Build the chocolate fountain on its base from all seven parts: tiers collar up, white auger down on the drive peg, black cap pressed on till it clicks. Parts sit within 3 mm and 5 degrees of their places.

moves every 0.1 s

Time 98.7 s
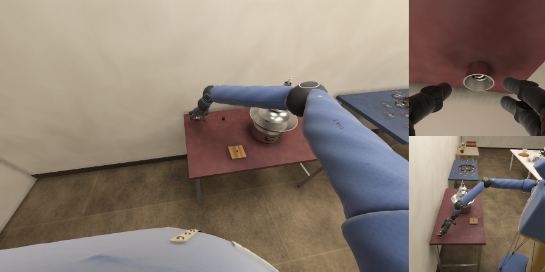C548 R487675460485580558404500474073t500451677i515547678m485547678e587569352

hold
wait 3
R500499499
hold
hold
hold
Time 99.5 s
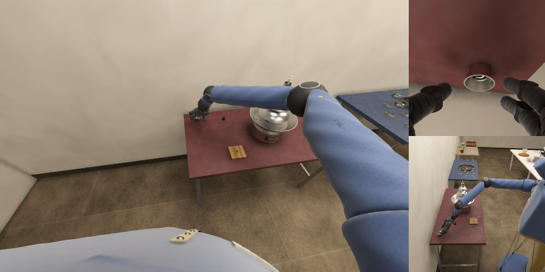C548 R487675460485580558403500474073t500451677i515547678m485547678e588569352

R497505503
R495512507t500504500i500497500m500497500
R494518510
R495519511
R496517509t500508499i500493499m500493499
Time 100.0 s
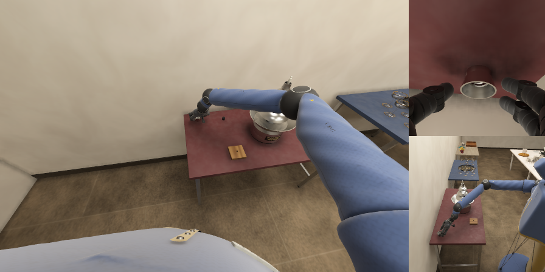C548 R486681463485580558403500474068t500454677i515545678m485545678e583574353

R497512507t500502500i500498500m500498500
R498505503t500499500
hold
Rm500502500
Rt500504500i500496500m500496500
